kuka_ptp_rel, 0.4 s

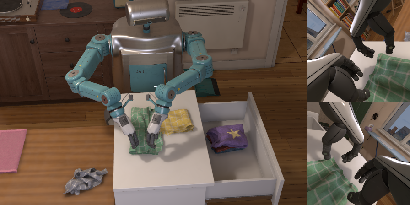R joints 97 24 -71 70 73 -65 26, 672 -85 272, -2 17 -99, 93 37 4, 34, tips 15 22 124, 21 71 125, 4 71 125. L joints 111 7 -95 55 85 -60 26, 676 8 274, -2 1 -100, -91 42 2, 34, tips 15 -22 124, 21 -71 125, 4 -71 125. Torso joints 242. Base. Camera 1980 -29 1600, -76 2 -65, 5 100 -2

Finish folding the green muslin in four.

R: PTP_REL {A1 -1.44, A2 0.09, A3 -2.04, A4 0.98, A5 -0.98, A6 2.63, A7 1.50}
R: GRIP(34.4)
L: PTP_REL {A1 -0.44, A2 1.62, A3 -3.47, A4 4.41, A5 -0.60, A6 3.09, A7 3.68}
L: GRIP(34.0)
